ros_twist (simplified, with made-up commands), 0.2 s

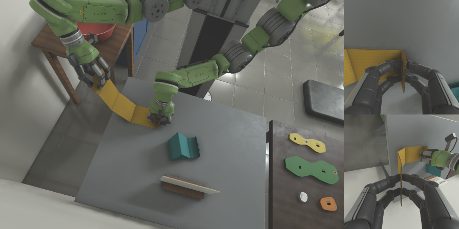R 449 -374 186, 21 44 -87, -4 90 44, 0, tips 18 -6 142, 18 7 142, -18 5 144, -18 -6 145. L 441 -146 15, 5 3 -100, -3 100 3, 0, tips 18 8 142, 18 -4 140, -18 -4 141, -18 8 142. Base. Camera 789 -137 776, -45 5 -89, -23 96 17

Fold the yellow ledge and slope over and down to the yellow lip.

right_twist: {linear: {x: 0.000, y: 0.000, z: 0.000}, angular: {x: 0.00, y: 0.00, z: 0.00}}
right_gripper: {position: 0.000}
right_thumb: {thumb_x: 0.000, thumb_y: 0.000, thumb_z: 0.000}
right_index: {index_x: 0.000, index_y: 0.000, index_z: 0.000}
right_middle: {middle_x: 0.000, middle_y: 0.000, middle_z: 0.000}
right_ring: {ring_x: 0.000, ring_y: 0.000, ring_z: 0.000}
left_twist: {linear: {x: 0.003, y: -0.007, z: 0.003}, angular: {x: 0.52, y: 0.02, z: 0.00}}
left_gripper: {position: 0.000}
left_thumb: {thumb_x: 0.000, thumb_y: 0.000, thumb_z: 0.000}
left_index: {index_x: 0.000, index_y: 0.000, index_z: 0.000}
left_middle: {middle_x: 0.000, middle_y: 0.000, middle_z: 0.000}
left_ring: {ring_x: 0.000, ring_y: 0.000, ring_z: 0.000}
cmd_vel: {linear: {x: 0.000, y: 0.000}, angular: {z: 0.00}}
